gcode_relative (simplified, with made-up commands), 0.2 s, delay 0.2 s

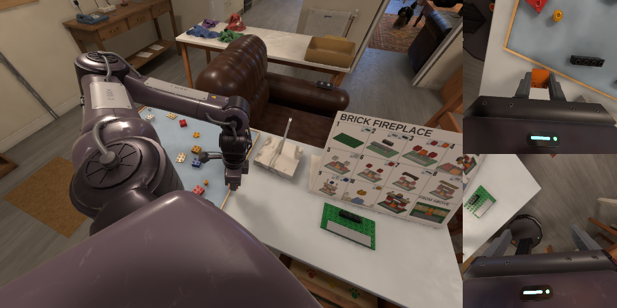R 471 -302 353, 3 -2 -100, -9 -100 1, 110. L 304 335 64, 0 0 -100, 64 77 0, 30. Base. Head 54 50. Camera 98 63 634, 37 51 -77, 81 -59 0

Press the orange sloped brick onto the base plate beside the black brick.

T1 G91 G1 X-0.3 Y-0.2 Z0.1
T2 G91 G1 X26.7 Y-37.4 Z1.3 A-0.1 B0.1 C8.3 S0.3
